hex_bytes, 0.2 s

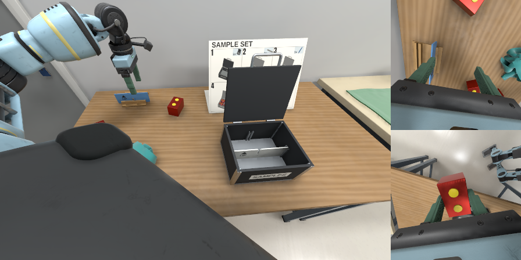R 417 200 -8, 0 100 8, -82 4 -57, 50. L -240 311 501, 1 100 0, 8 -1 -100, 85. Base. Head 36 50. Camera 464, 0 77 64, 100 0 0

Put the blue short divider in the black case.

800800800800800800A3765F64D84480080080039A800800800800800
